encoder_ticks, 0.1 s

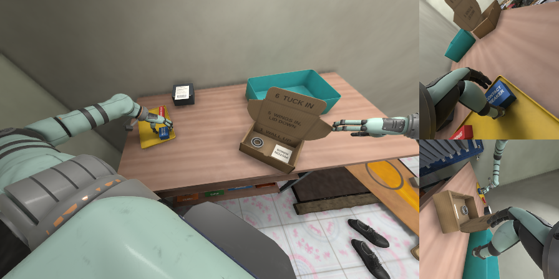R joints 63 52 -46 69 152 -81 -80, 579 -155 980, 32 44 -84, -38 87 31, 60, tips 13 3 104, 18 75 106, 4 76 105. L joints -22 77 8 97 128 -58 -49, 333 496 838, 0 0 -100, -71 70 0, 56, tips 13 -4 105, 18 -73 105, 3 -73 106. Torso joints 251. Base. Head 33 50. Camera 116 43 1366, 45 35 -82, 54 -84 -6
2770,2634,1523,2838,3777,1126,1133,60,13,3,104,18,75,106,4,76,105,1797,2929,2142,3146,3510,1385,1493,56,13,-4,105,18,-73,105,3,-73,106,251,0,0,2048,2425,2614

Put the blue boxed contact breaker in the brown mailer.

2770,2634,1523,2838,3777,1126,1133,60,13,3,104,18,76,105,4,76,105,1809,2915,2127,3137,3497,1390,1484,48,13,-8,105,18,-68,105,3,-68,106,251,0,0,2048,2424,2614
